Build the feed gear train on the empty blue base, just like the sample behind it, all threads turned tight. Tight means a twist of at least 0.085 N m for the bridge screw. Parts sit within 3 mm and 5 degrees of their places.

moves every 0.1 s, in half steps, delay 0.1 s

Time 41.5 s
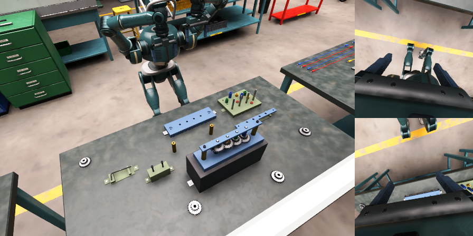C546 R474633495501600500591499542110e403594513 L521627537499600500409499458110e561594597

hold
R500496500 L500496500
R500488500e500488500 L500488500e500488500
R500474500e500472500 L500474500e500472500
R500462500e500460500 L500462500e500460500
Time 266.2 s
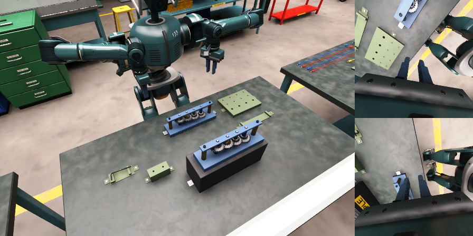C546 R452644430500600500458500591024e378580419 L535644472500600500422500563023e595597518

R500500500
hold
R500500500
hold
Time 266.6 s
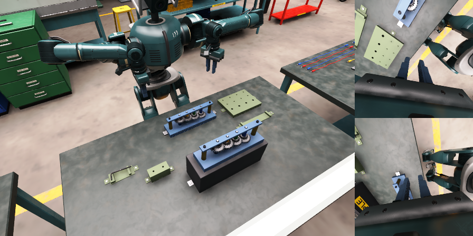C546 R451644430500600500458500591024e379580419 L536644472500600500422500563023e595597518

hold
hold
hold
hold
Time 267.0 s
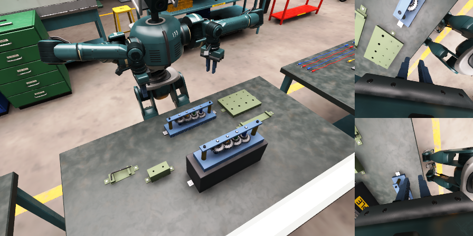C546 R452644430500600500458500591024e379580419 L536644472500600500422500563023e595597518

hold
hold
hold
hold
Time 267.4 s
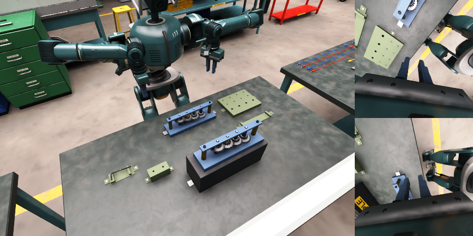C546 R452644430500600500458500591024e379580419 L536644472500600500422500563023e595597518

hold
hold
hold
hold
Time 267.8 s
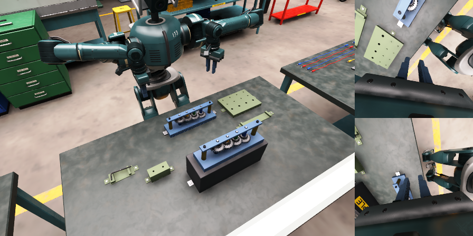C546 R452644430500600500458500591024e379580419 L536644472500600500422500563023e595597518

done
